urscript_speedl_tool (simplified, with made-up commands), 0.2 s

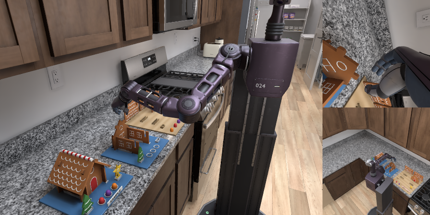R -197 461 973, 18 85 49, -95 2 32, 28, tips 12 19 105, 17 60 105, 4 60 105, -11 60 102, -23 62 92. Base. Camera 1544, -1 41 91, 100 1 0

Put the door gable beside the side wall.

speedl(in_tool([-0.192, -0.013, 0.115, -0.07, 0.20, 0.19]), a=5)
rq_move(164)
set_thumb([0.000, 0.000, 0.000])
set_index([0.000, 0.000, 0.000])
set_middle([0.000, 0.000, 0.000])
set_ring([0.000, 0.000, 0.000])
set_little([0.000, 0.000, 0.000])
set_base([0.000, 0.000, 0.00])
